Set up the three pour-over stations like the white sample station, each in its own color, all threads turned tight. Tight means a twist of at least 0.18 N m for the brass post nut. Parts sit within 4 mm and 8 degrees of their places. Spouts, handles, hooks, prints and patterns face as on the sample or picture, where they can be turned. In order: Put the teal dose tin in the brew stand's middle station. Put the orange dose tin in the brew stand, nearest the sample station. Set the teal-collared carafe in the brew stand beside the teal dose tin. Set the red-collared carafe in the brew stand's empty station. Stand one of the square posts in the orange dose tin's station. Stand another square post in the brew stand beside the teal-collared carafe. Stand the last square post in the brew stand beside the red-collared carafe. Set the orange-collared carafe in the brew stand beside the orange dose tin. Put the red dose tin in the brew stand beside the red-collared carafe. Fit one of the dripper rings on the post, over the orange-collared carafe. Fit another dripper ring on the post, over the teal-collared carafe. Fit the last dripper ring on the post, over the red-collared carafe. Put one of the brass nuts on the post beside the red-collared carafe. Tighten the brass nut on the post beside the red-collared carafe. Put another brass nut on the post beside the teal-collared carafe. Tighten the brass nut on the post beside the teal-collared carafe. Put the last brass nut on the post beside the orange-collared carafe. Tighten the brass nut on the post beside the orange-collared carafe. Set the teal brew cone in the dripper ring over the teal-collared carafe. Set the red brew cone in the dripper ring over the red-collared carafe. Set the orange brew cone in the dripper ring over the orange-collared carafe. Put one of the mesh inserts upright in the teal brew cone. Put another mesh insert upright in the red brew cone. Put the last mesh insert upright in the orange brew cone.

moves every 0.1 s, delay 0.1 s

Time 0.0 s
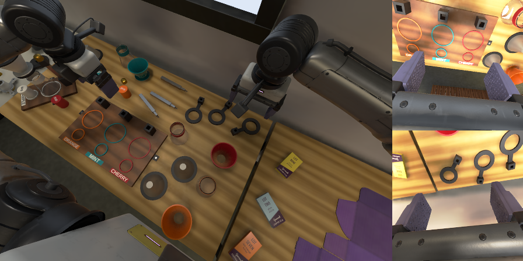C568 R537591308500600500414500550094e596554252 L430587322500600500586500450094e357564294 E530568

hold
E500490
E500466
E500432
E500400
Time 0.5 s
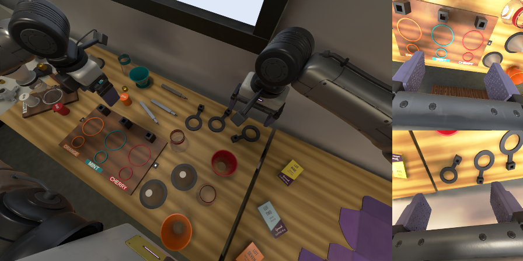C566 R538593305500600500414500551094e596557249 L431590320500600500586500449094e358566293 E530561

E500379
E500374
E500387
E500416
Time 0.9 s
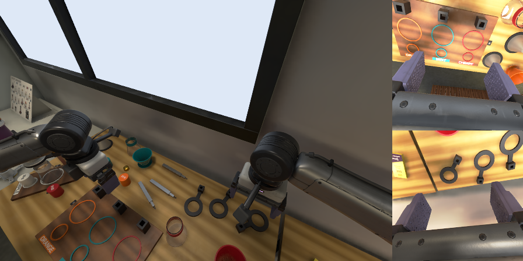C538 R537600304500600500413500550094e596564248 L430596316500600500587500451094e356573288 E530532

hold
hold
hold
hold
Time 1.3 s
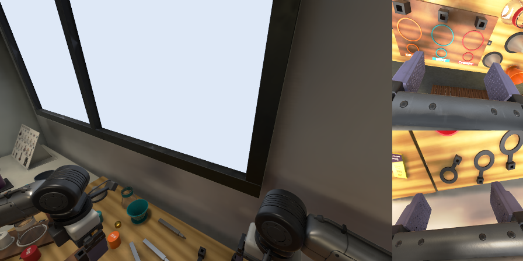C523 R538610298500600500414500551094e596573241 L431606313500600500586500449094e357582286 E530522

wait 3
E501505
E505525
E512557
E519591
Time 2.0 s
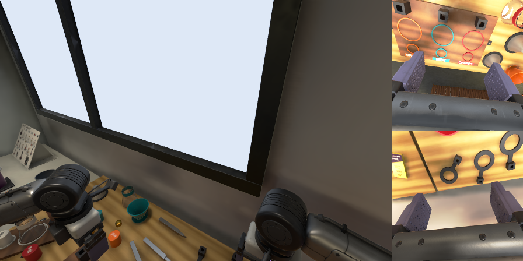C523 R538610298500600500414500552094e596573241 L431606313500600500586500448094e357582286 E531525

E524617
E526627
E524620
E520597
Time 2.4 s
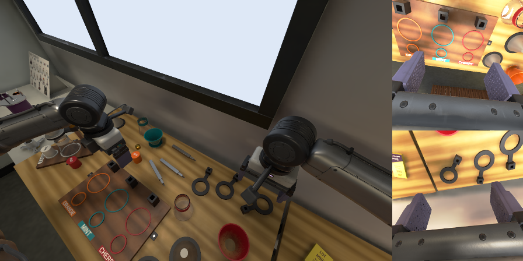C544 R542595299500600500418500557094e596559239 L436591321500600500582500443094e361568299 E536549

E512562
hold
hold
hold
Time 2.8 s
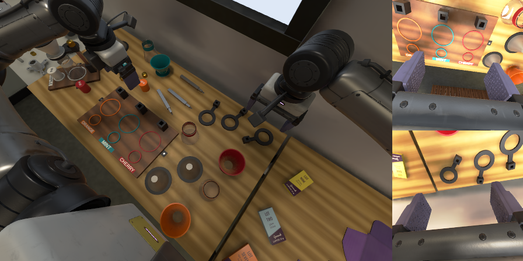C567 R547595304500600500423500564094e596559239 L443592335500600500577500436094e366568320 E540568

hold
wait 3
R500498500 L500498500
R500495500e500495500 L500495500e500495500
R500491500e500490500 L500491500e500491500
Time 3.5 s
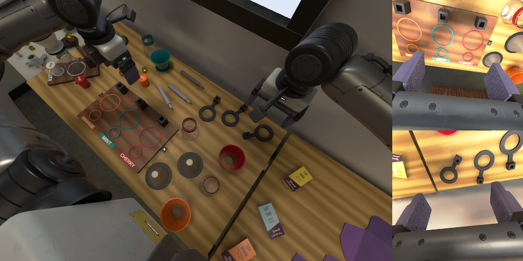C569 R547595304500600500423500564094e596559240 L444591335500600500577500436094e366568320 E540569

R500487500e500486500 L500487500e500488500
R500484500e500484500 L500484500e500484500
R500480500e500481500 L500480500e500479500
R500477500e500479500 L500477500e500475500
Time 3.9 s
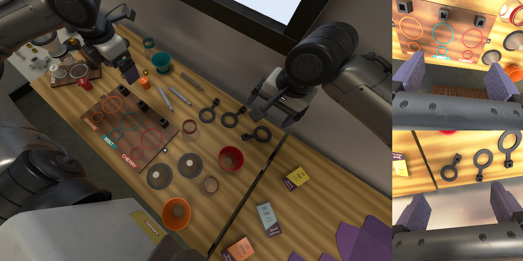C569 R545591298500600500423500564094e594554233 L442587329500600500577500436094e365564314 E540569

R500476500e500478500 L500476501e500475500
R500476500e500478500 L500477500e500476500
R500478500e500479500 L500479500e500478500
R500480500e500480500 L500480500e500480500
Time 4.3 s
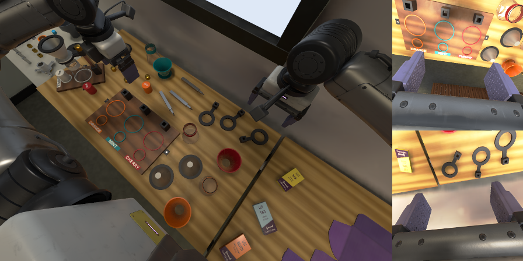C570 R549591294500600500423500564094e598555230 L446588325500600500577500437094e369562309 E540569

R500480500e500480500 L500480500e500480500
R500481500e500480500 L500481500e500481500
R500482500e500481500 L500481500e500482500
R500482500e500482500 L500482500e500482500
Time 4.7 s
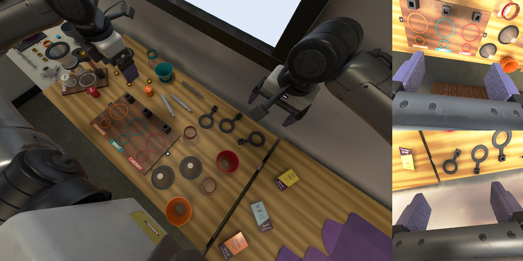C569 R549589300500600500424500565094e596552234 L446585332500600500576500435094e369560318 E540569

R500481500e500482500 L500482500e500481500
R500481500e500481500 L500481500e500481500
R500481500e500481500 L500481500e500481500
R500481500e500481500 L500481500e500481500
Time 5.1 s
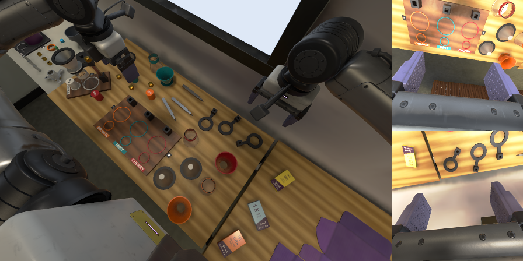C569 R547591302500600500422500563094e596554238 L443587332500600500578500437094e366562315 E540569

R500481500e500481500 L500481500e500481500
R500481500e500480500 L500480500e500481500
R500481500e500481500 L500481500e500481500
R500482500e500482500 L500483500e500483500
